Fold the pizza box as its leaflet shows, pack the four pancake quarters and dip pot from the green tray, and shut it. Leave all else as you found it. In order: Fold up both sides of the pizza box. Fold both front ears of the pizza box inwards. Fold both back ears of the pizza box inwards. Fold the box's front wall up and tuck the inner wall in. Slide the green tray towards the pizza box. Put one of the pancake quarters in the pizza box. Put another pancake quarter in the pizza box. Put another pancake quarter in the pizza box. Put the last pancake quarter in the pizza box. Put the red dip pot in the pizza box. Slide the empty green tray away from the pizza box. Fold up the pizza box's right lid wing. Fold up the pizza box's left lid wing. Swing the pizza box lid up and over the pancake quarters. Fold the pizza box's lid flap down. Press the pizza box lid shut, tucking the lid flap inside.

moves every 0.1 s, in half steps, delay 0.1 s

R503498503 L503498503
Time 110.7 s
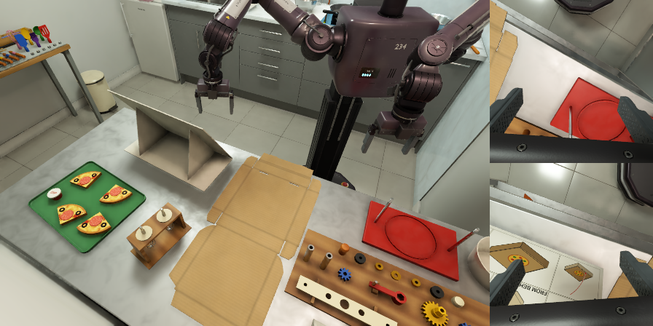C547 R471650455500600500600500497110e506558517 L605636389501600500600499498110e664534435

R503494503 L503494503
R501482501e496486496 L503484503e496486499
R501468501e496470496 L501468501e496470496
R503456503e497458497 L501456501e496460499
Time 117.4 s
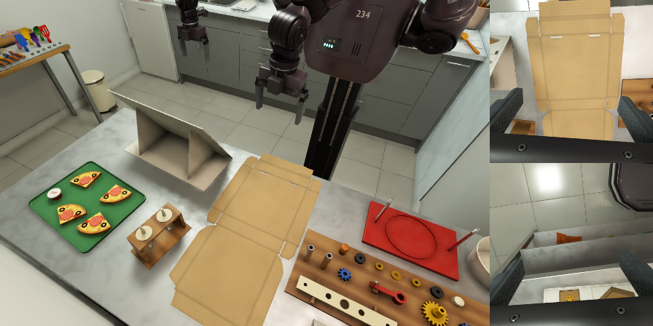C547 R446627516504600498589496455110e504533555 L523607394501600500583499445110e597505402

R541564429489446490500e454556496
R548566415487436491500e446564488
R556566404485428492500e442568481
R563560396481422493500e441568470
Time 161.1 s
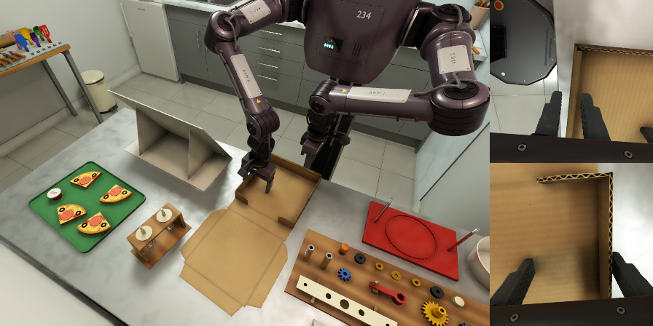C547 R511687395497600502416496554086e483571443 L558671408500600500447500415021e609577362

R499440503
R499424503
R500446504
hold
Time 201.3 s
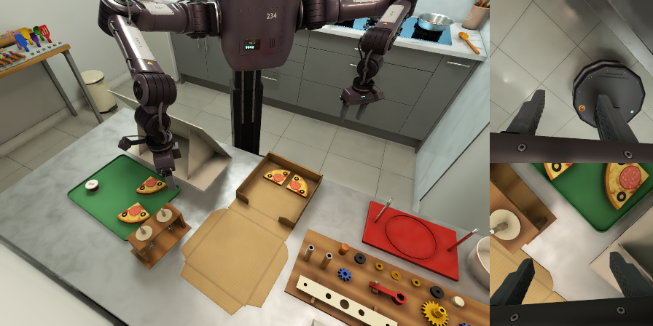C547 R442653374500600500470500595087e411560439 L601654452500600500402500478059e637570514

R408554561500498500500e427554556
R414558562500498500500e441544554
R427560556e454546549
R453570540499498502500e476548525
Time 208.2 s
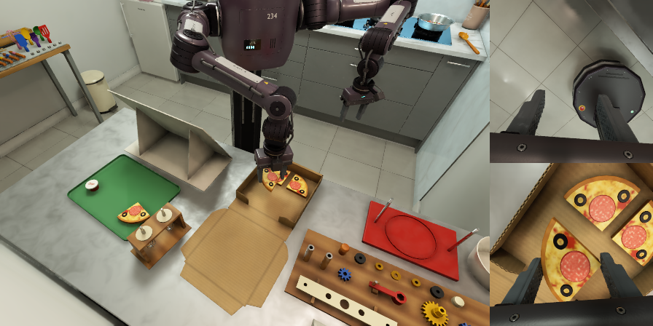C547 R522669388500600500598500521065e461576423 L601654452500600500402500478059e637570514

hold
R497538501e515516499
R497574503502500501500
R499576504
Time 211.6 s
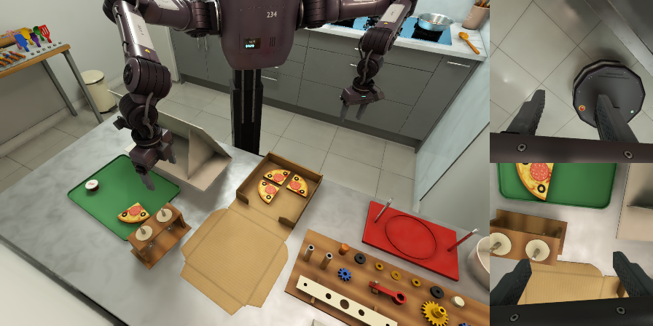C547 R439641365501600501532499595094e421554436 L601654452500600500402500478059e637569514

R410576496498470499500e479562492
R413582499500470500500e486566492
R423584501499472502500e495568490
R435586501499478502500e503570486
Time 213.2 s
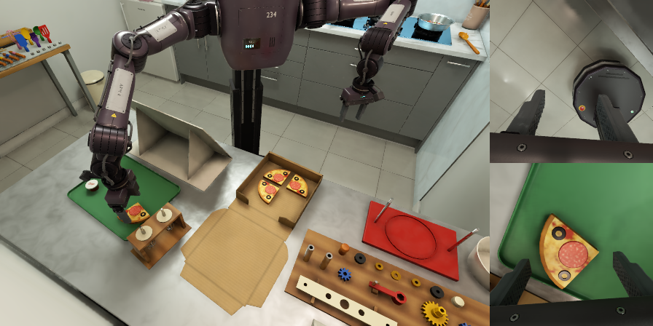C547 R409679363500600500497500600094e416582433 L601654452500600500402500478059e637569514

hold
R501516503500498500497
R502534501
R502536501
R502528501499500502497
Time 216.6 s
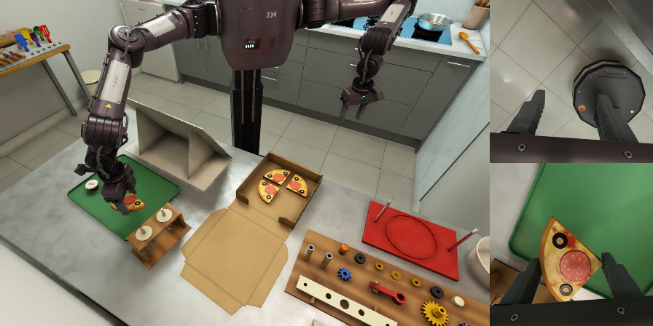C547 R410669363500600500496500600068e414578434 L601654452500600501402500478059e637569514

R554398510500492500500
R579416513500492500500
R601440515500494500500e519460496
R613462517502494501500e532462489
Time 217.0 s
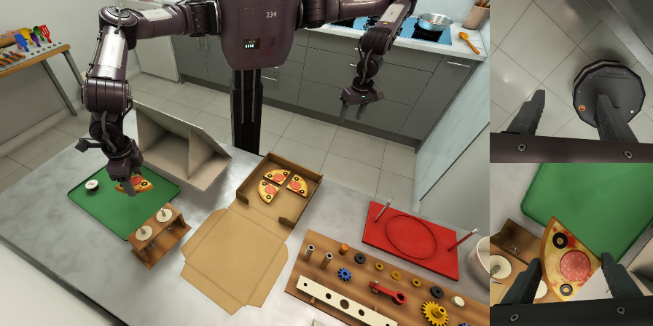C547 R423648365500600499490501600067e412567437 L601654452500600501402500478059e637569514

R617480519502494501500e539474483
R620494518500494500500e545482478
R620506518500496500497e550488476
R620512518501496498500e555496474
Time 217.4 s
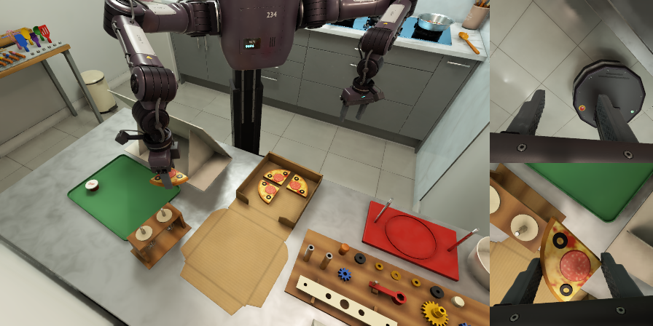C547 R450645368499600500486500599067e418560435 L601654452500600501402500478059e637569514

R618518517501496498500e560506472
R616522516500496500500e566512472
R618524517e573516472
R615526518499498497500e576518474
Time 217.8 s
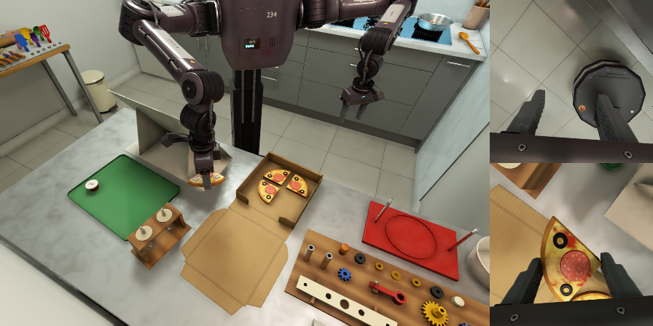C547 R476650371499600500483500599066e430560429 L601654452500600500402500478059e637569514

R613530517499496497500
R611532517500496500500
R611534517
R612536515498498499500
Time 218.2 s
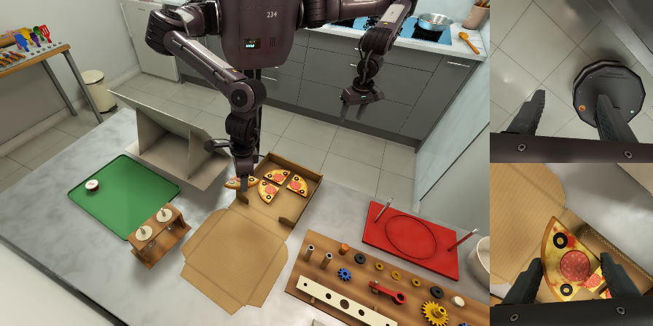C547 R501657374499600501481499598065e448565424 L601654452500600500402500478059e637569514

R609538516498496499500
R609538516
R609538516501498498500
R601536517
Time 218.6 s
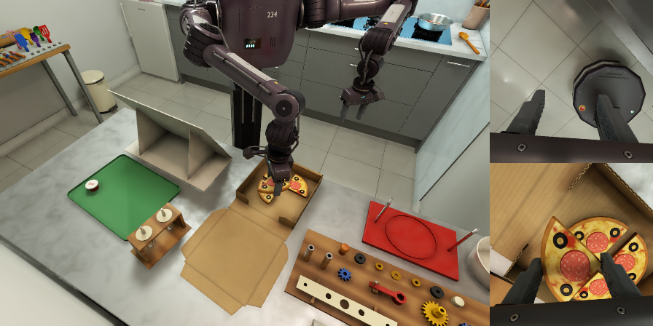C547 R527665377499600500479499598065e470573425 L601654452500600500402500478059e637569514

R561522513498498499500
R518504505
hold
hold
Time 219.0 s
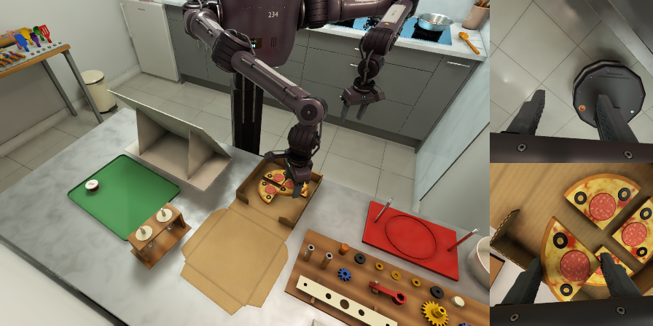C547 R539669379499600500478500598065e487580430 L602654452500600500402500478059e637569514

hold
hold
R496498505
hold
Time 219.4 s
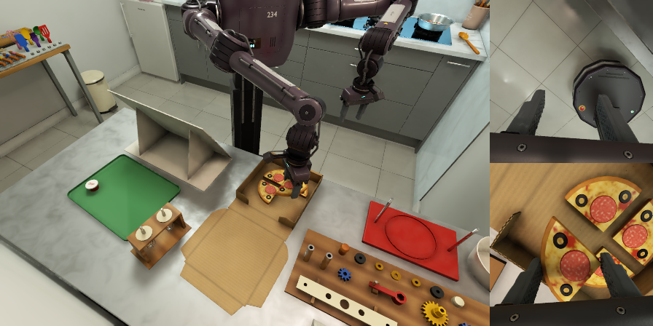C547 R538669379500600500478500598065e487579430 L601654452500600500402500478059e637569514

R492498503
hold
hold
hold
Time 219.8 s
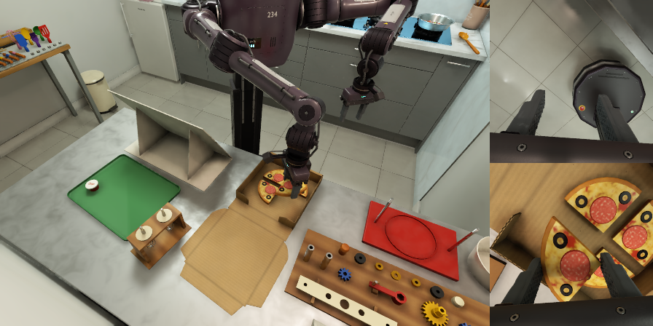C547 R538670379500600500478500598065e486579430 L601654452500600500402500478059e637569514

R497538503
R497574503e531552518
R497576503
R496554500
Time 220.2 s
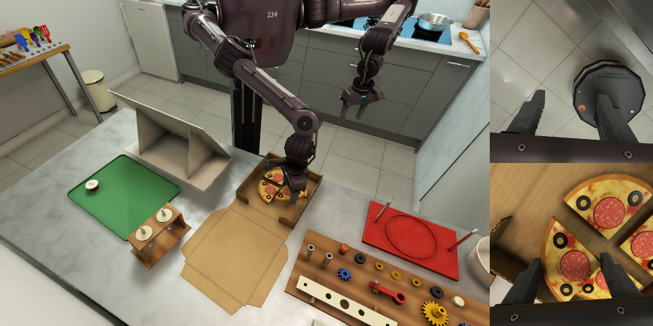C547 R538680378500600500478500598065e489585432 L601654452500600500402500478059e637569514

R496536505
R495520507499500497519
R494508504
hold
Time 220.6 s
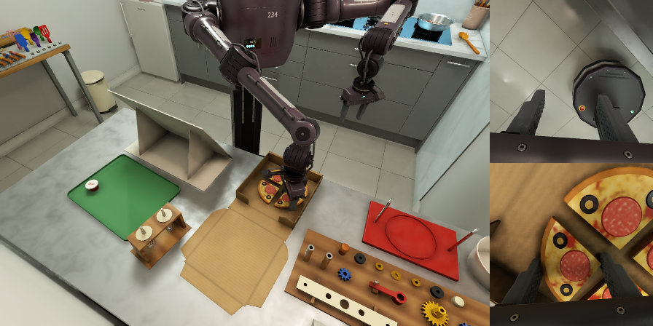C547 R538687378501600500478500598065e493592434 L601654452500600500402500478059e637569514

hold
hold
hold
hold
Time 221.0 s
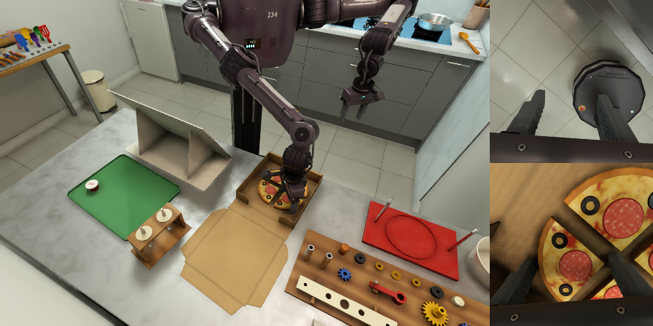C547 R538688378501600500478500598084e493592434 L601654452500600500402500478059e637569514

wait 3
R493498506
R491498507
hold
hold
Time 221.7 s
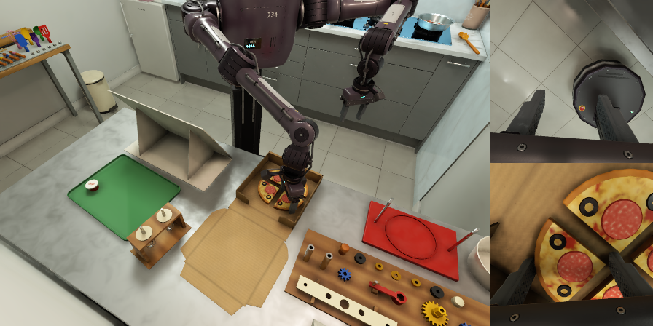C547 R537688378501600500478500598084e492592434 L601654452500600500402500478059e637569514

hold
R496444505
R488394504500500500484
R450392496499496502500
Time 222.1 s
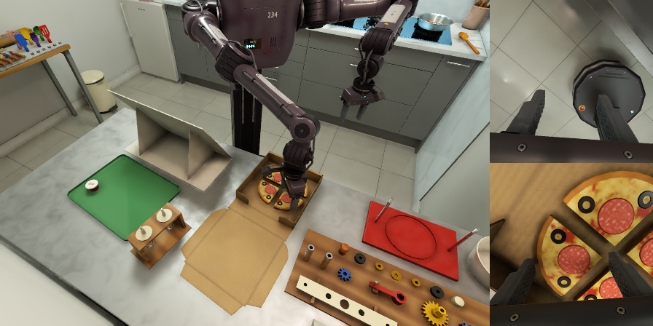C547 R538680378501600500478501598084e490588432 L601654452500600500402500478059e637569514

R413420492499490502474
R390442486497486501500e395442473
R379458486497486503500
R378466488499486504500
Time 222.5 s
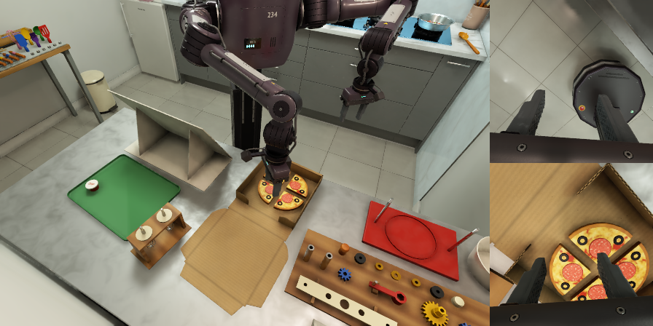C547 R519664375499600498471502596058e469572424 L601654452500600500402500478059e637569514

R379468490499484504500
R376470493497484503500
R374474495497484503500e411474515
R373478496497484503500e417476522
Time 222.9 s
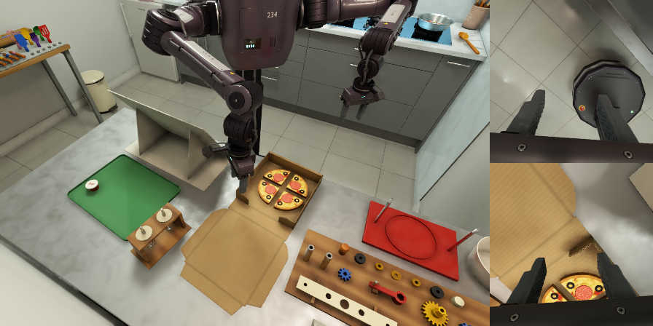C547 R492657373497600495459503591058e445565425 L601654452500600500402500478059e637569514

R374482499497484503500e419480527
R375486503499484504500
R374488505499484504500
R373490507496484505500
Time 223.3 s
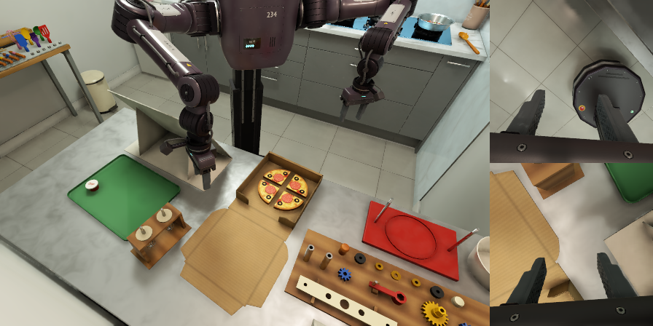C547 R464654373496600493448504585058e425560431 L601654452500600500402500478059e637569514

R374494510496484505500
R375498514499484504500
R374502516499484504500
R377504519498484506500
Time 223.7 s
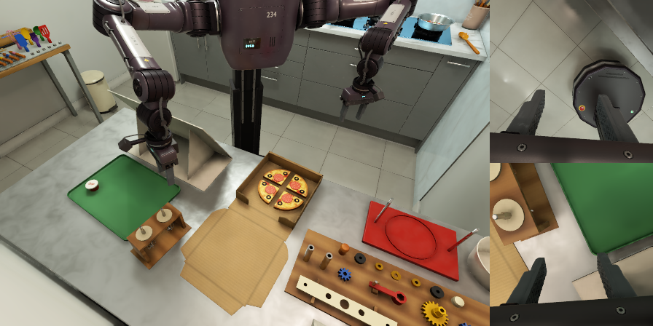C547 R437653375494599490438504578058e408561442 L601654452500600500402500478059e637569514

R378508522498484506500e442536551
R377512526496484505500
R378516528496484505500
R382516530498484506500e461538552
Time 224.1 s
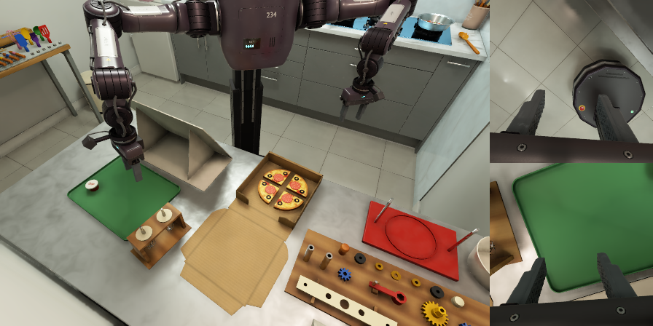C547 R409656379492599487428504570058e394568455 L601654452500600500402500478059e637569514

R382520534498486506500e466542549
R383524537498486506500e470538551
R386526536498484506500e476530546
R390532537498484506500
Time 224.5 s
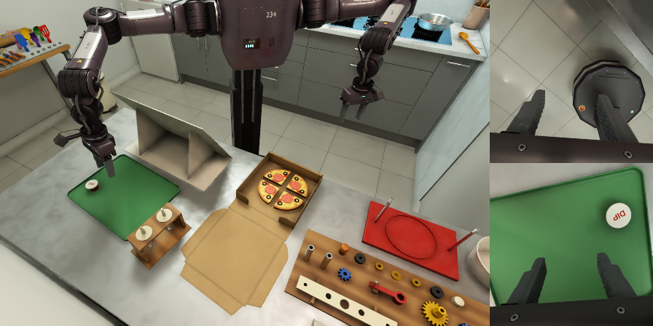C547 R383661386490598485421502561058e385576468 L601654452500600500402500478059e637569514

R400538532498486506500
R431556519499492504500
R463566503499496502500
R486542497
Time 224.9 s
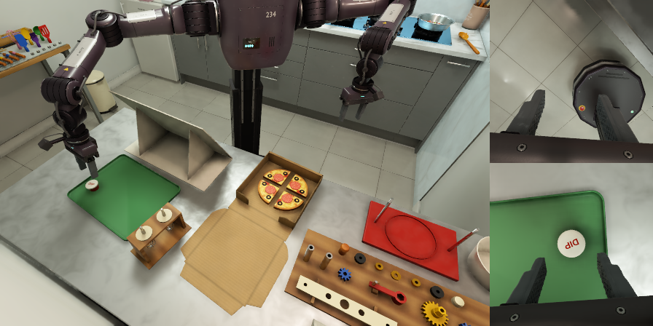C547 R364672392489598483416500554058e383580473 L601654452500600500402500478059e637569513

R498512499
R503498503
hold
hold
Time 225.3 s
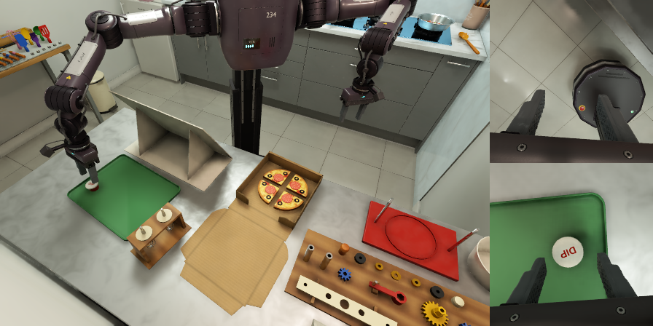C547 R363676391489598483416500554058e384580471 L601654452500600501402500478059e637569513

hold
R504498500
R509498499
R509496499
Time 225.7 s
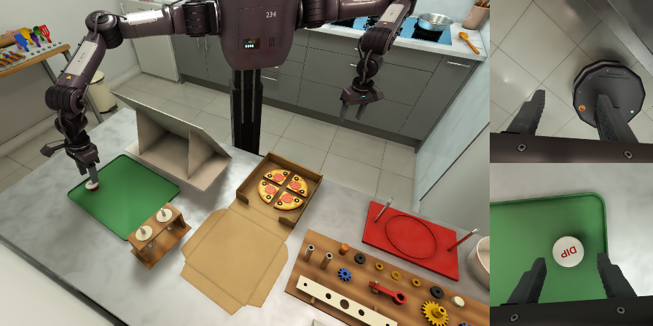C547 R363676391489598483416500554058e384580471 L601654452500600500402500478059e637569513

hold
hold
hold
R497518497499498502497
R493538491e510508474 Le501498496
